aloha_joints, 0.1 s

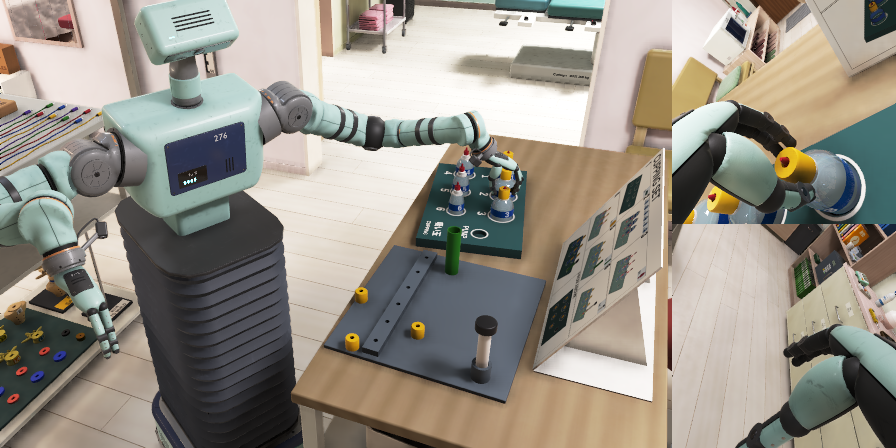R joints 14 87 10 127 100 -91 68, 428 -365 232, 0 0 -100, 100 0 0, 81, tips 13 -10 103, 18 89 104, 3 90 105. L joints -2 58 31 94 62 -96 72, 376 671 100, 2 2 -100, -53 -85 -3, 35, tips 12 -16 105, 21 -63 106, 5 -63 105. Torso joints 239. Base. Camera 1306 -507 925, -69 48 -53, 59 81 -3
[-0.037, 1.020, 0.537, 1.642, 1.075, -1.674, 1.252, 0.44, 0.012, -0.016, 0.105, 0.021, -0.063, 0.106, 0.005, -0.063, 0.105, 0.237, 1.512, 0.182, 2.209, 1.745, -1.595, 1.189, 1.00, 0.013, -0.010, 0.103, 0.018, 0.089, 0.104, 0.003, 0.090, 0.105, 0.239, 0.000, 0.000, 0.000]

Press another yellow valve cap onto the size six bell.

[-0.037, 1.021, 0.537, 1.643, 1.075, -1.674, 1.253, 0.47, 0.012, -0.015, 0.105, 0.020, -0.065, 0.106, 0.005, -0.064, 0.105, 0.237, 1.512, 0.181, 2.208, 1.745, -1.595, 1.189, 1.00, 0.013, -0.010, 0.103, 0.018, 0.089, 0.104, 0.003, 0.090, 0.105, 0.239, 0.000, 0.000, 0.000]
